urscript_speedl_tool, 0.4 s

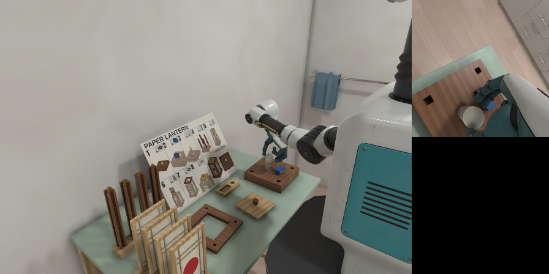R 265 608 1071, -35 93 9, 89 36 -26, 43, tips 15 17 124, 24 76 126, 6 76 125, -10 40 65, -22 40 59. Base. Camera 714, -2 43 90, 100 4 0

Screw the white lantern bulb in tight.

speedl(in_tool([0.012, -0.001, 0.000, -0.02, -0.74, -1.90]), a=5)
rq_move(140)
set_thumb([0.000, 0.000, 0.000])
set_index([0.000, 0.000, 0.000])
set_middle([0.000, 0.000, 0.000])
set_ring([0.000, 0.000, 0.000])
set_little([0.000, 0.000, 0.000])
set_base([0.000, 0.000, 0.000])
